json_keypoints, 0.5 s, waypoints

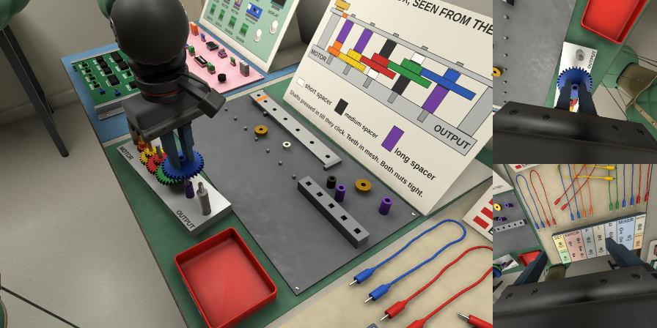R 659 -479 282, 0 0 -100, 0 -100 0, 110. L 523 -27 112, 0 0 -100, -99 -17 0, 15. Camera 421 -437 485, 34 63 -70, 86 -51 -4
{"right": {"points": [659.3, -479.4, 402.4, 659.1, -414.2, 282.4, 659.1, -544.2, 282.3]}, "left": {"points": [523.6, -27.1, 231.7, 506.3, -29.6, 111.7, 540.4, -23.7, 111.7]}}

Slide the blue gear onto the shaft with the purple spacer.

{"right": {"points": [659.4, -479.3, 402.4, 659.0, -414.1, 282.5, 659.1, -544.1, 282.3]}, "left": {"points": [523.2, -25.7, 218.7, 513.3, -27.5, 98.7, 533.2, -24.6, 98.7]}}
